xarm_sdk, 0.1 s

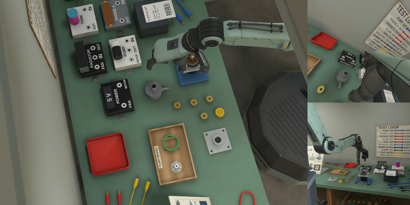R 634 -358 152, 1 -1 -100, 79 -61 1, 58, tips 19 5 149, 19 111 150, 7 52 89, -14 48 80. Base. Camera 1051 163 1591, -20 -29 -94, -83 56 1
arm.set_servo_cartesian([634.5, -357.6, 152.4, 179.4, 0.0, 52.4])
arm.set_gripper_position(429)
arm.move_thumb(19.2, 4.6, 148.8)
arm.move_index(19.4, 111.4, 150.0)
arm.move_middle(7.4, 52.2, 89.3)
arm.move_ring(-13.7, 48.0, 79.7)
base.move(0.0, 0.0, 0.0)

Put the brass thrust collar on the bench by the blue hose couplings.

arm.set_servo_cartesian([588.3, -360.1, 166.3, 179.9, 0.1, 57.9])
arm.set_gripper_position(334)
arm.move_thumb(19.2, 14.6, 142.8)
arm.move_index(19.4, 101.4, 150.0)
arm.move_middle(7.4, 52.1, 89.2)
arm.move_ring(-13.7, 47.9, 79.8)
